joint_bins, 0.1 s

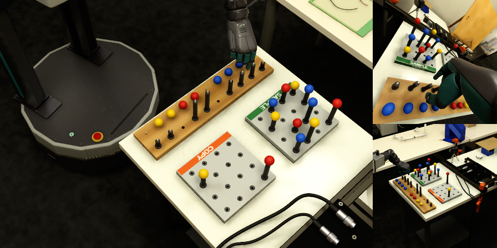R joints -13 83 94 -33 -63 63, 699 71 120, 0 0 -100, 77 -64 0, 21, tips 15 20 122, 15 75 123, 6 36 87, -9 32 78, -19 32 70. Torso joints 628. Base. Camera 1088 -784 1239, -31 43 -85, 82 57 -1

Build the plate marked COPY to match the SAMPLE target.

124 123 125 126 129 135 57 128 128 128 128 128 128 128 128 128 128 128 128 128 128 128 128 128 128 128
